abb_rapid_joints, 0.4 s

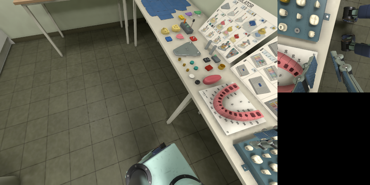R joints -20 1 -17 126 1 55 78, 363 22 170, -2 1 -100, -97 -26 2, 35. Torso joints 345. Base. Camera -48 192 614, 24 43 -87, 87 -49 0
MoveAbsJ [-20.4,0.6,-17.1,125.7,0.9,55.0,77.8], vmax, fine, tool0;
g_MoveTo 35.2;
Set_torso [345.3];
Set_base [0.0,0.0,0.0];

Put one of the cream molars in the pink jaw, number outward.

MoveAbsJ [-9.8,11.7,-24.9,118.1,6.5,50.9,76.4], vmax, fine, tool0;
Set_base [0.0,-0.2,0.0];
